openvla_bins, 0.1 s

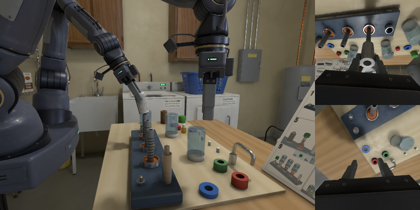R 111 13 367, 0 98 18, 23 -17 96, 57. L -65 -29 615, 53 84 12, 5 -17 98, 36. Base. Camera 280, 0 -99 -17

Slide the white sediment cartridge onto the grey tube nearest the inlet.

128 128 128 128 128 128 132 130 129 128 128 128 129 61 128 128 128
